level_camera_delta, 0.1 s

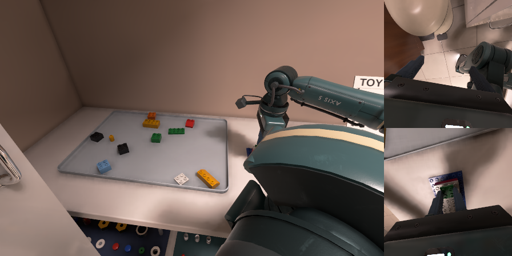R 218 368 419, 0 100 -1, 15 0 99, 24. L -261 681 -237, -8 99 -10, 53 13 84, 110. Base. Head -50 36. Camera 1209, 0 58 81, 100 0 0

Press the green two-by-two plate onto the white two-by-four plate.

R500500501500500500489 L500500500 B500500500 E500500
